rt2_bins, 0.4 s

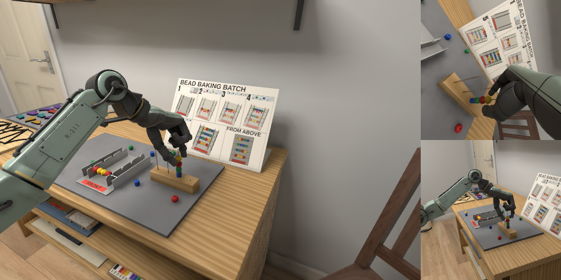R 588 -175 879, -8 -46 -89, 99 -17 0, 16, tips 20 32 149, 20 81 150, 8 52 90, -13 48 79. Base. Camera 90 -430 1208, 85 27 -45, 30 -95 1

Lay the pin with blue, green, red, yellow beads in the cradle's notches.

0 129 129 127 89 134 128 221 128 128 128 128 128 128 128 128 128 128 128 128 128 128 128
